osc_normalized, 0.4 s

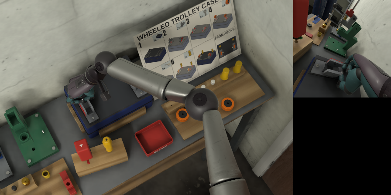R 608 402 882, 0 0 -100, -10 100 0, 7, tips 17 31 106, 18 63 108, 7 43 74, -10 40 66, -22 39 59. Base. Camera -82 262 2330, 42 -6 -91, -17 -99 -1

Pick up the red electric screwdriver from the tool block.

[0.005, -0.003, 0.176, 0.000, 0.000, 0.000, 0.84, 0.000, 0.000, 0.000, 0.000, 0.000, 0.000, 0.000, 0.000, 0.000, 0.000, 0.000, 0.000, 0.000, 0.000, 0.000, 0.000, 0.000, 0.000]
